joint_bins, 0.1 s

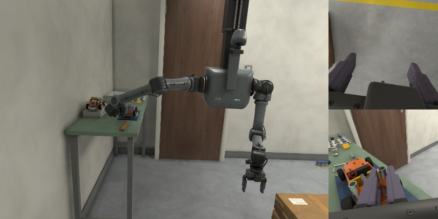R joints 95 38 116 74 28 94 146, 48 -683 927, -88 45 -14, 45 89 0, 16. L joints 6 -2 -18 88 -3 -94 21, 450 107 583, 0 0 -100, 0 -100 0, 94. Torso joints 286. Base. Camera 1591 -397 1325, -97 -3 -25, -4 100 5

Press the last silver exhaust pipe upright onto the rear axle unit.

128 128 128 127 128 129 128 69 128 128 128 128 128 128 128 255 128 128 128 128
